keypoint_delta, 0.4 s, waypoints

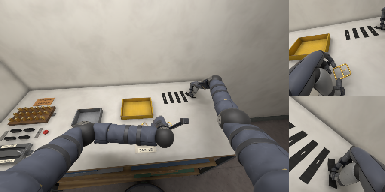R 354 605 605, -10 99 -4, -20 2 98, 0, tips 15 32 125, 19 46 124, 6 44 69, -10 40 61, -21 39 56. L 120 578 312, 39 91 16, 40 0 -92, 21, tips 17 -21 107, 17 -70 108, 6 -44 67, -10 -42 59, -21 -40 54. Base. Head 0 46. Camera 620, 0 72 69, 100 0 0

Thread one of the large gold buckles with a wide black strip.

R500480497500500497498500506t502514496i500490495m500500495r500501495l500501497 L499499499499501505503501496t500497499i501505499m500499499r500500499l501500500 B500500500 E500498
